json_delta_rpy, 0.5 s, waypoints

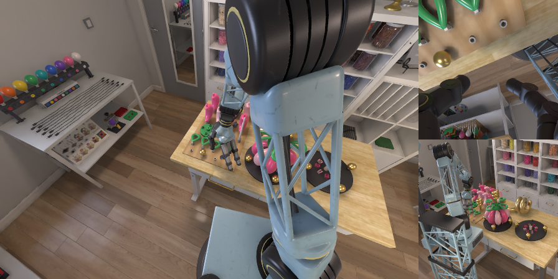R 462 280 157, -24 11 -97, -62 -78 6, 54, tips 0 -40 176, 30 122 159, 0 38 178, -30 125 157. Base. Camera 12 221 849, 59 14 -79, 22 -97 0

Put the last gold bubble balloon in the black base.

{"arm": {"position": {"x": 46.6, "y": 93.3, "z": -71.0}, "rotation": {"roll": 1.5, "pitch": 0.2, "yaw": 0.1}, "thumb": {"thumb_x": 0.0, "thumb_y": -0.2, "thumb_z": 0.0}, "index": {"index_x": 0.0, "index_y": 3.3, "index_z": -3.2}, "middle": {"middle_x": 0.0, "middle_y": 0.1, "middle_z": -0.1}, "ring": {"ring_x": 0.0, "ring_y": -0.6, "ring_z": 0.5}}}
